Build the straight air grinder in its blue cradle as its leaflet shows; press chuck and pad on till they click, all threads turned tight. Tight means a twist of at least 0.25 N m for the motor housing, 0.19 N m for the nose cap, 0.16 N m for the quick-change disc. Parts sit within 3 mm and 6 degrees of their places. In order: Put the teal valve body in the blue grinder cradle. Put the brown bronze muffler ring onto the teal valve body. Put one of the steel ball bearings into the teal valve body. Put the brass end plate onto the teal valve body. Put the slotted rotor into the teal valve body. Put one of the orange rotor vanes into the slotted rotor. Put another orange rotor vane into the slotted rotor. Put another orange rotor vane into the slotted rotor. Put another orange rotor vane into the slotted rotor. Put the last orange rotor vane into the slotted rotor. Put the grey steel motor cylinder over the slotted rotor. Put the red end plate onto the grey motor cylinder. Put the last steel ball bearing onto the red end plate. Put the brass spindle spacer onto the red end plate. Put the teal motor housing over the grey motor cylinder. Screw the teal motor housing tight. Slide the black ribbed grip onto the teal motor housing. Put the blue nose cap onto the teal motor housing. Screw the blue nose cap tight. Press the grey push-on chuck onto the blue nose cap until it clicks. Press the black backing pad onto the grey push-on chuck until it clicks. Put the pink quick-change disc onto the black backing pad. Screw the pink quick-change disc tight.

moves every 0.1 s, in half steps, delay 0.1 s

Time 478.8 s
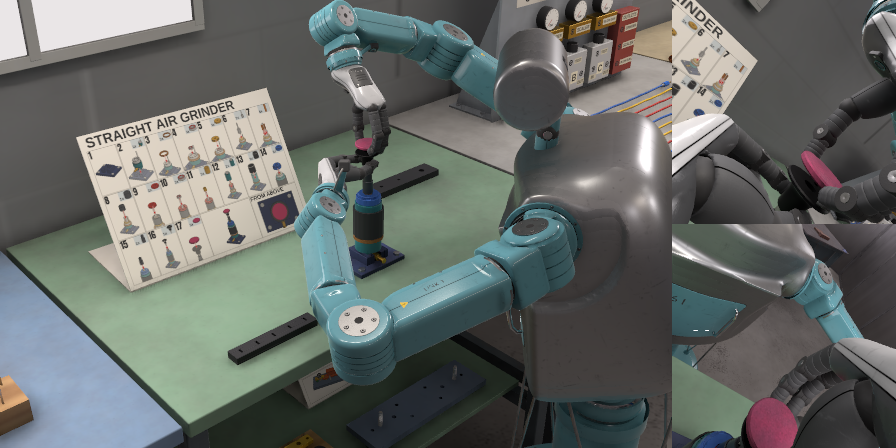C529 R513653608500600501546501411042t515519624i524576625m506576625e553628664 L512663607577503563563500423004t516467624i516439625m507456570e506678489

R498508501499500496500 Lm500500497
R498512501
R499512498 Lm500500497
R500508500
R500504500 Lm500500497
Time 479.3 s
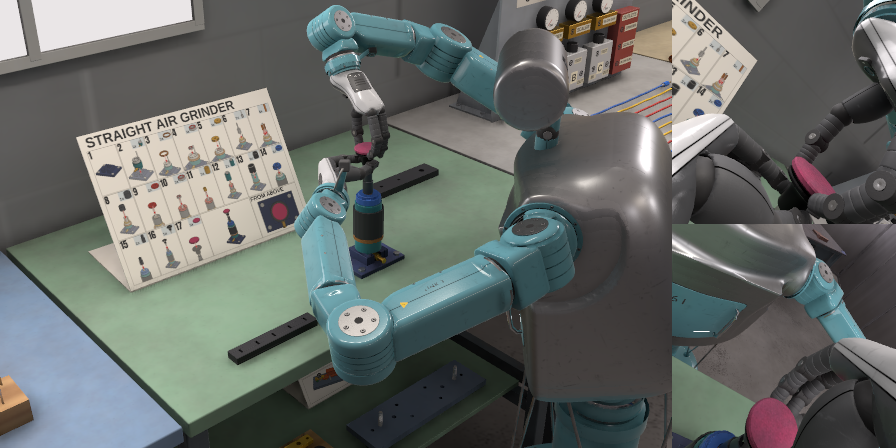C529 R512655608502600501546500411042t514519624i524576625m505576625e552629665 L512663607577503563563500423004t516467624i516439625m507456566e506678489

hold
Lm500499498
hold
R500500500500512500500
R500502500500550500500e518516549
R502502501500586500500t504524495
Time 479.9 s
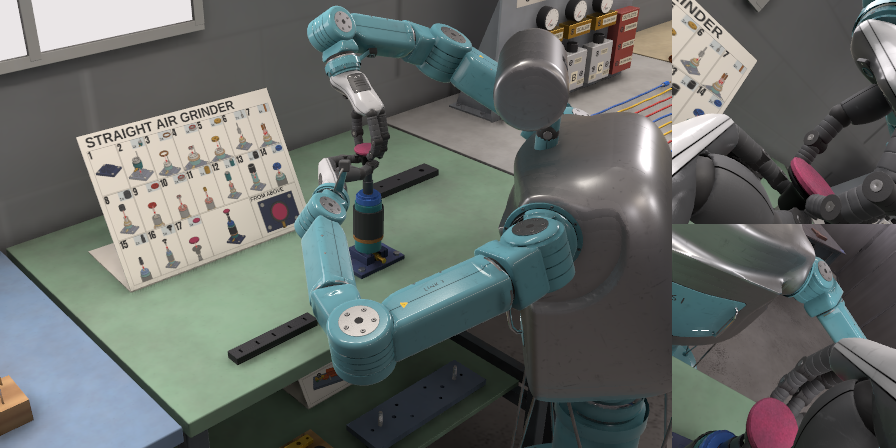C529 R512655608501600501540500408042t514519624i524576625m505576625e554630669 L512663607577503563563500423005t516467624i516439625m507455563e506678489

R503500503500602500500
R502500501498606501500
R502500499498606501500e578446540
R502500499498604501500
R504502499498602501500
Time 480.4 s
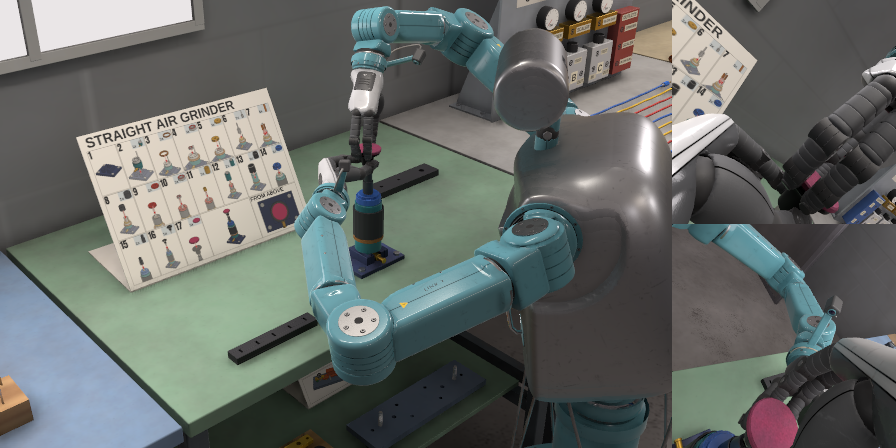C529 R513656608501600500452501413042t514519624i524576625m505576625e571620681 L512663607577503563563500423005t516467624i516439625m507455563e506678489

R504502499498602501500
R504502499500604500500e533444463 L498500501
R501502498500604500500e499468461
R499502498501606502500e470486455
R501502498501606502500e452496443
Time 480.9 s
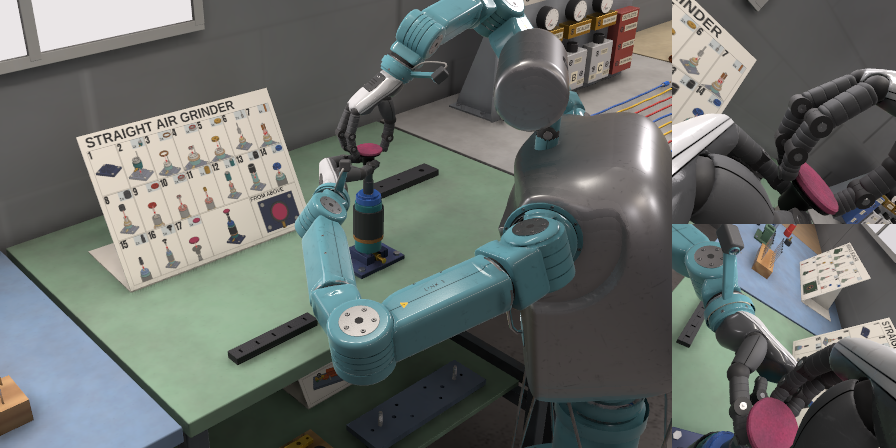C529 R513656608501600499401501486042t514519624i524576626m505576625e576609673 L513663607577503563563500423005t515467624i516439625m507455563e506678489

R499502498501606502500e437508433
R499502498501596502500e441510434
R501502498502560501500
R501502498502524499500
hold
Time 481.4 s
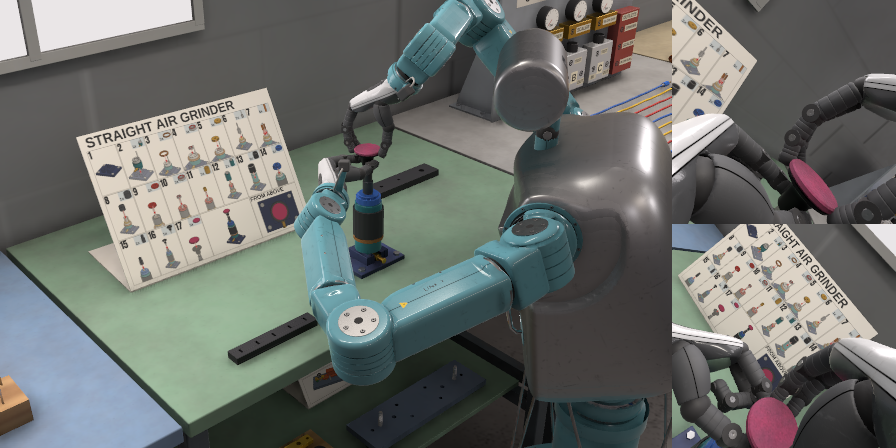C529 R513656607498600499417499556042t515519625i524576626m505576625e566610660 L512663607577503563563500423005t515467624i516440625m507455563e506678489

hold
Rt503522495i498487498m501489497
Rt501511498i499494499m500495499
R500500500500498500500t500499500i501500500m499500500
R499500498501494498500i500501500m499501500
R499500496503482497500t500498500i500501500m500501500
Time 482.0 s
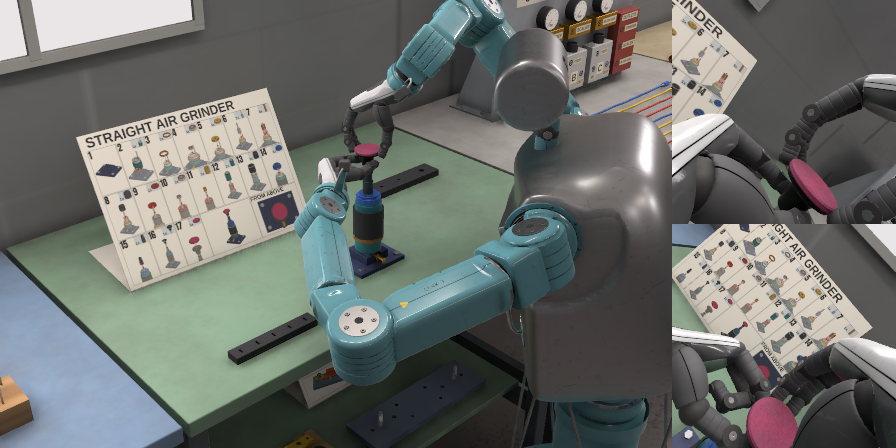C529 R513656607499600499417500556045t515518624i525578626m505577626e566610660 L512663607577503563563500423005t515467624i516439625m507455563e506678489

R499500496501448498500t500498500i500502500m500502500
R499500498499414498500t500497500i500503500m500503500
R501502502500396500500t500494500i500505500m501505500
R501500502500392500500t500496500i499503500e503566582
R498500501500392500500i499500500m501502500
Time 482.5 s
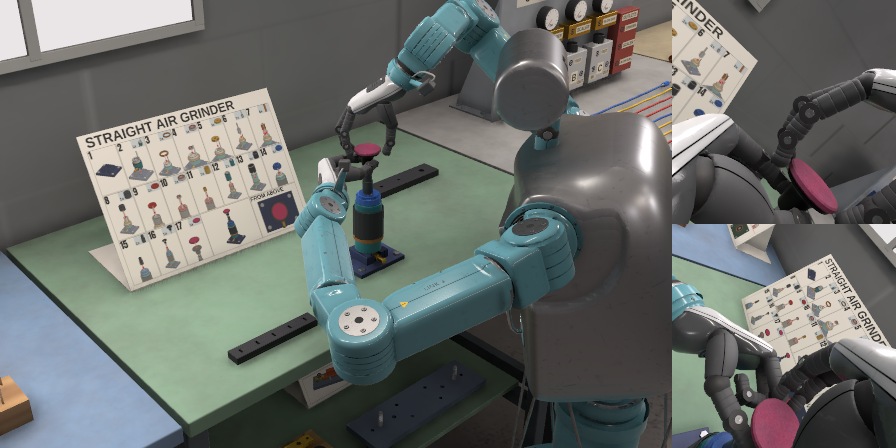C529 R513656607501600501400501496055t515513625i525583626m505583626e566621677 L512663607577503564564500423005t516467624i516439625m507455563e506678489

R498500501498400501500m501499500
R499500502498436501500
hold
hold
hold
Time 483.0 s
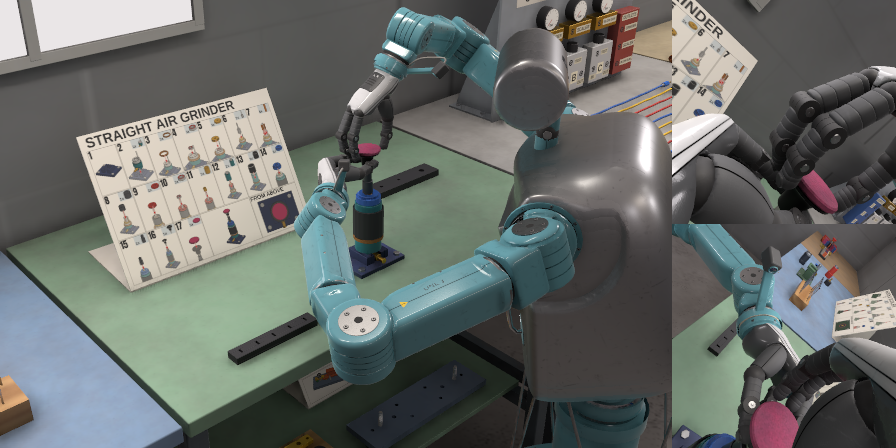C529 R513655607500600500419500442056t515512625i524582626m507582626e564631683 L512663607577503563563500423005t516467624i516439625m507455563e506678489

hold
R500502500t500505500i500495500m500494500
Rt500511500i500489500m500489500
R500502500t501504499i500499499m500498499
Rt501511498i500497499m500496498
